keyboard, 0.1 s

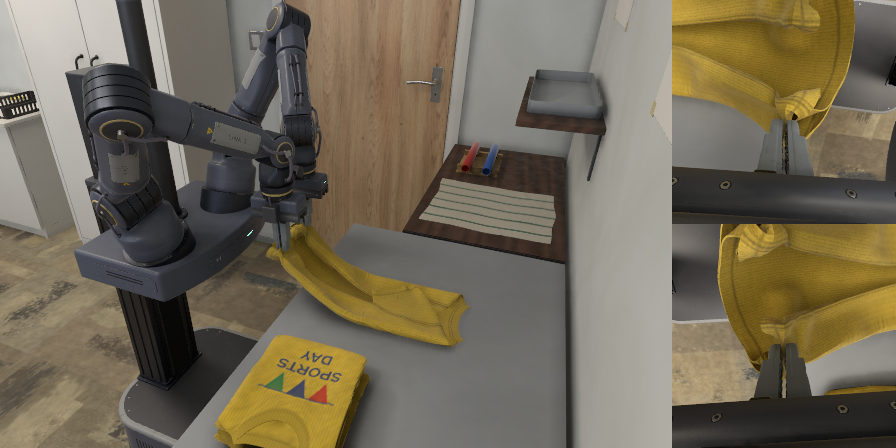R -121 544 893, 3 100 -1, 94 -4 -35, 3. L -77 543 1007, 3 100 -1, -93 4 36, 3. Base. Camera 693, 0 48 88, 100 1 0

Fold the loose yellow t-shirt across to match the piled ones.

R> a8 r8 w3 e1 z2 L> a7 r8 w4 l1 z3
